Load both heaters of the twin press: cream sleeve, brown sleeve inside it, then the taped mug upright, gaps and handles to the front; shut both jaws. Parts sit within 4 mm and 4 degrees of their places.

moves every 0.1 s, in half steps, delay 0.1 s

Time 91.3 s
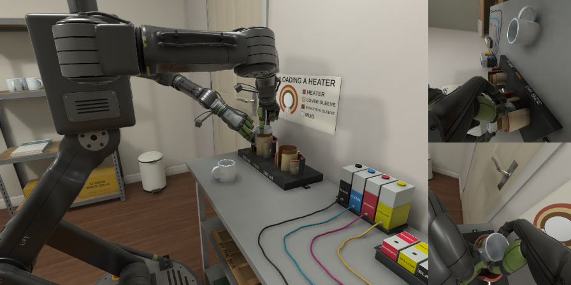C519 R546567478497600501537500593060t516509625i523584626m506583625r490543556l478542551e519497384 L530572473566571523467501594004t515465625i524446626m506445627r490460566l478461560e441511534

Lm499507496r500500497l501499497
Lt501484494i498508497m499509496r500500497
Lt501485495r500500497l501500498
Lr500500497l500500498
Lr500500497l500500498
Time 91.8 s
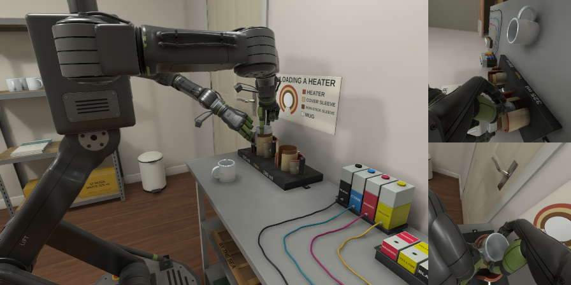C519 R546567478497600501537500593060t516509625i523584625m506583625r490543556l478542551e519497384 L531572474566571523466500594002t515463624i524446626m506445626r490460561l479460556e441511534

hold
Lr500499497l500499498
Rt500510500i500495500m500495500
Rt501500500i500499500m500499500
Rt500498500i500502500m500502500 Lr500499499l500499498
Rt500496500i500504500m500504500
Rt500490500i500511500m500511500r500499502l500499501
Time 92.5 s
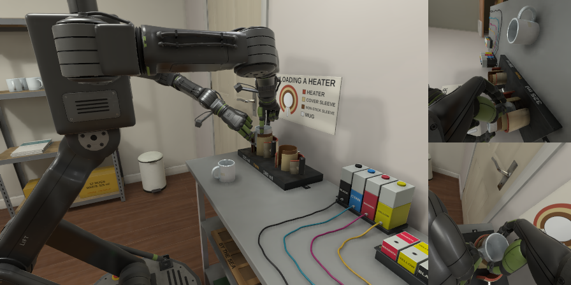C519 R546567478497600501537500593062t516507625i524585626m506584625r490543556l478542551e519497384 L531572474566571523466500594002t515463624i524446625m506445626r490459557l478459552e441511534

Rt499491500i500510500m500511500r501496503l501497503 Lr499499499
Rt499494500i500506500m500507500r500499505l501498505
Rt499499500r500499504
Ri500499500r500502505
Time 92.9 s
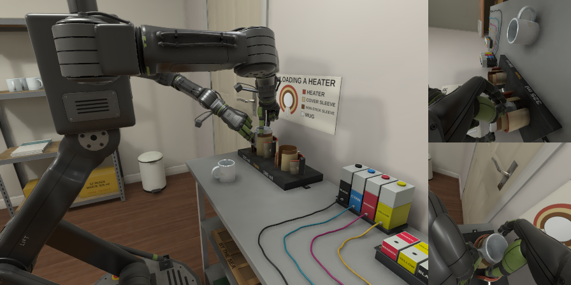C519 R546567478497600501537500593083t515498625i524596626m506596625r490540559l479539554e519497384 L530573474566571523466500594003t515463624i524446625m506445626r490458556l478458551e441511534

Rr500499505l500501503
hold
Rr500499503l500500502
Rr500500501l500500501
